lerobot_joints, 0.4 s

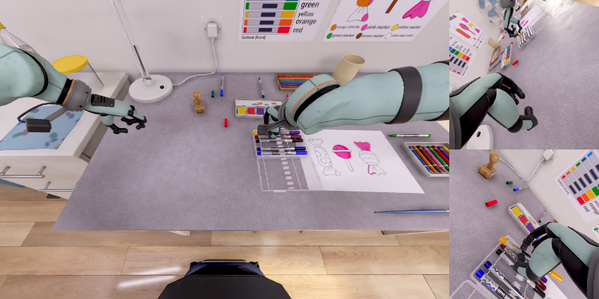R joints 128 69 -102 124 82 -75 112, 570 -128 49, 0 0 -100, 100 5 0, 0, tips 14 29 91, 17 46 91, 5 37 53. L joints 93 92 -66 108 138 -64 -21, 557 249 71, 1 0 -100, -35 94 0, 10, tips 15 -23 91, 14 -56 92, 5 -36 62. Torso joints 63. Base. Head 0 33. Camera 289 1 385, 55 0 -84, 0 -100 0
{"right_j1.pos": 127.9, "right_j2.pos": 68.6, "right_j3.pos": -102.1, "right_j4.pos": 123.9, "right_j5.pos": 82.4, "right_j6.pos": -75.5, "right_j7.pos": 111.9, "right_grip.pos": 0, "right_thumb_x.pos": 14.3, "right_thumb_y.pos": 29.0, "right_thumb_z.pos": 90.8, "right_index_x.pos": 17.4, "right_index_y.pos": 45.9, "right_index_z.pos": 91.3, "right_middle_x.pos": 5.5, "right_middle_y.pos": 37.4, "right_middle_z.pos": 52.8, "left_j1.pos": 92.8, "left_j2.pos": 92.2, "left_j3.pos": -65.8, "left_j4.pos": 108.0, "left_j5.pos": 137.9, "left_j6.pos": -64.4, "left_j7.pos": -21.1, "left_grip.pos": 13, "left_thumb_x.pos": 14.5, "left_thumb_y.pos": -23.3, "left_thumb_z.pos": 90.6, "left_index_x.pos": 14.4, "left_index_y.pos": -56.1, "left_index_z.pos": 91.8, "left_middle_x.pos": 5.1, "left_middle_y.pos": -36.3, "left_middle_z.pos": 62.1, "t1.pos": 62.8, "forward.pos": 0.0, "left.pos": 0.0, "turn_left.pos": 0.0, "pan.pos": -0.1, "tilt.pos": 33.0}

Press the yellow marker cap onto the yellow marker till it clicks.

{"right_j1.pos": 128.5, "right_j2.pos": 68.9, "right_j3.pos": -103.5, "right_j4.pos": 122.4, "right_j5.pos": 83.9, "right_j6.pos": -78.3, "right_j7.pos": 115.9, "right_grip.pos": 0, "right_thumb_x.pos": 17.3, "right_thumb_y.pos": 36.0, "right_thumb_z.pos": 87.8, "right_index_x.pos": 17.5, "right_index_y.pos": 39.0, "right_index_z.pos": 86.6, "right_middle_x.pos": 5.5, "right_middle_y.pos": 36.9, "right_middle_z.pos": 53.6, "left_j1.pos": 92.9, "left_j2.pos": 92.3, "left_j3.pos": -65.7, "left_j4.pos": 108.1, "left_j5.pos": 137.9, "left_j6.pos": -64.5, "left_j7.pos": -21.0, "left_grip.pos": 13, "left_thumb_x.pos": 14.6, "left_thumb_y.pos": -22.8, "left_thumb_z.pos": 90.4, "left_index_x.pos": 14.3, "left_index_y.pos": -56.0, "left_index_z.pos": 91.8, "left_middle_x.pos": 5.1, "left_middle_y.pos": -36.4, "left_middle_z.pos": 61.8, "t1.pos": 62.4, "forward.pos": 0.0, "left.pos": -0.2, "turn_left.pos": 0.0, "pan.pos": 0.0, "tilt.pos": 33.0}
